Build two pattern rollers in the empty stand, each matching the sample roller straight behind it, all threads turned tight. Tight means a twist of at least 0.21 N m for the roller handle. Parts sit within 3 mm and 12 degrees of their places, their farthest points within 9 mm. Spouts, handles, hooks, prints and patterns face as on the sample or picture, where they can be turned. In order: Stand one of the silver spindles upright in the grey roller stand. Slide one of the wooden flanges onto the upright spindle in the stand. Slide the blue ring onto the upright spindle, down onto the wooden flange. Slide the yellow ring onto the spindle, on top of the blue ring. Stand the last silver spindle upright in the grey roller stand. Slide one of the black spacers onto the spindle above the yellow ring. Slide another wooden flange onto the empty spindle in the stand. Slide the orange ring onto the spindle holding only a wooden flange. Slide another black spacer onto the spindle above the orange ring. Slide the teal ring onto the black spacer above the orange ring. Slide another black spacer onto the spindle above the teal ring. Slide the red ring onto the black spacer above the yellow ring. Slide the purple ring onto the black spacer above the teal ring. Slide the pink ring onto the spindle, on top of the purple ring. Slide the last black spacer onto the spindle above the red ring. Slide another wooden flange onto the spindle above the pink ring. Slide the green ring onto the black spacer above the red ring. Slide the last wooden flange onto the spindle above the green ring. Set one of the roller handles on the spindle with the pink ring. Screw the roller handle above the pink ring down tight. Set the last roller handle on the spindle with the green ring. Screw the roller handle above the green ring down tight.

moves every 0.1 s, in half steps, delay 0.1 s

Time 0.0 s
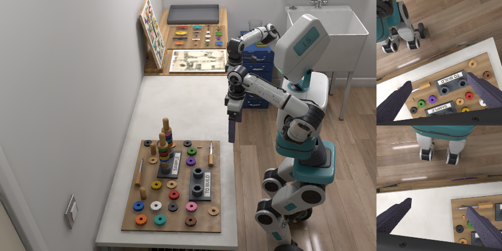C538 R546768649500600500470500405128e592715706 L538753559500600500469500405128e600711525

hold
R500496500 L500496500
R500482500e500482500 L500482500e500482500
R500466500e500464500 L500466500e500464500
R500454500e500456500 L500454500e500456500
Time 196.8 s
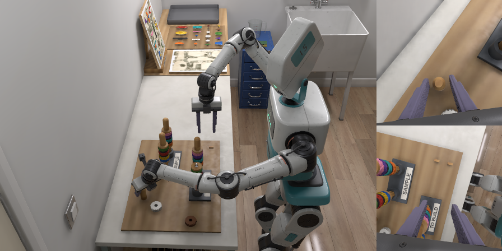C538 R512777594500600500600500509056e556691652 L435822542472588537580500560044e524760491

R543498552500470500500 L500502500500500500460
R535498542501474498500 L500500500500500500473
R522498529501482498500
R514500517501490498500
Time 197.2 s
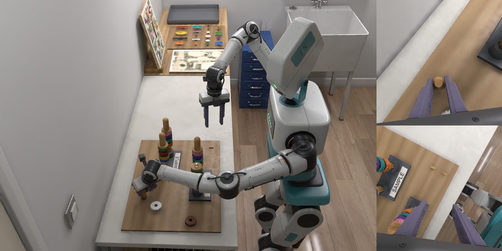C538 R519777603499600500596501528059e562691663 L435822542472588538580500560026e524760491

R509500508
hold
R500500500500500500500
hold
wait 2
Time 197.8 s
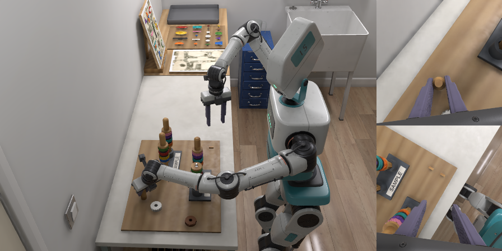C538 R520777604500600500595500530059e562691664 L435822542472588537580500560026e524760491

L500490500
L503478500
L514462502500494500500
L530450502500488500500
L550440500500482500500e521464437
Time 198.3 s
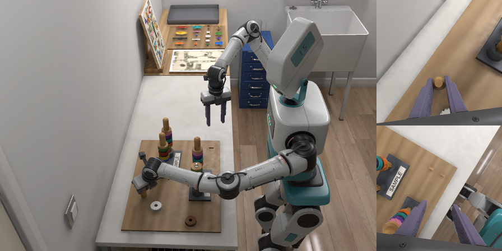C538 R520777604500600500595500530059e562691664 L436818542471588537579500562026e525758488

L567436501501476498500
R500500500 L575436500501474498500
L575438500500474497500
L574436502500472497500
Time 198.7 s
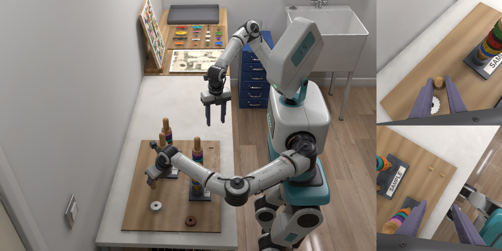C538 R520777604500600500595500530059e562691664 L451802542463588530565501576026e533748471

L576436503500472497500
L576436503501472498500
L574436502501472498500
L575434500500472497500
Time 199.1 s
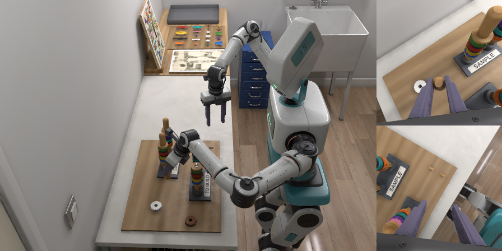C538 R520777604500600500595500530059e562691664 L465790542459588523550500587026e537743466

L575434500500472497500
L574436502498472499500e506452505
L573436503498474499500
L566444503500476497500
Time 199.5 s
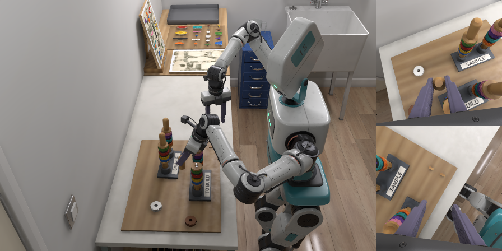C538 R520777604500600500595500530059e562691664 L482776543455588514530500595026e539734465

L554452501500480497500
L537466502500486497500
L522480502500492500500
L510492501500496500500
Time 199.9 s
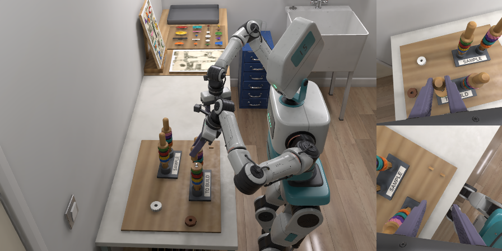C538 R520777604500600500595500530059e562691664 L493766543454588507515500599026e539727467

hold
hold
hold
L500508500
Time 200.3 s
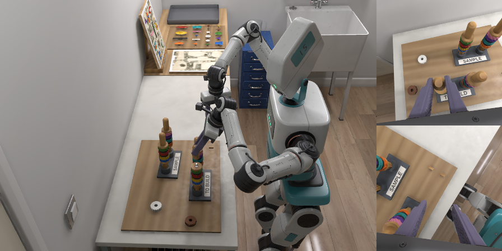C538 R520777604500600500595500530059e562691664 L495765543454588506514500599026e539726468

L500516500
L500526500
L501532498
L501528498
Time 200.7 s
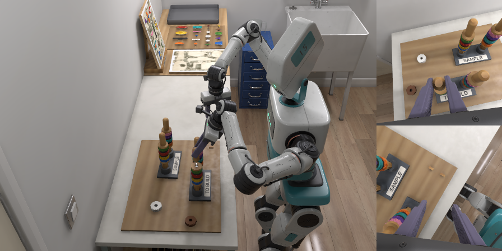C538 R520777604500600500595500530059e562691664 L495769543454588506514500599026e539728467

L500520500
hold
hold
L500500500
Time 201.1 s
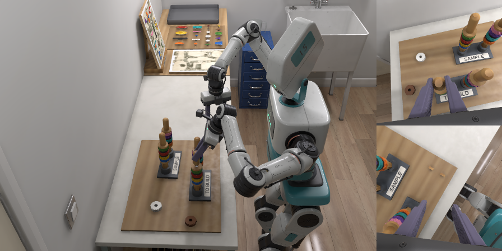C538 R520777604500600500595500530059e562691664 L495773543454588506514500599026e539730467

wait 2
L498504499
L498508499
L498510499
L500510500
L500510500
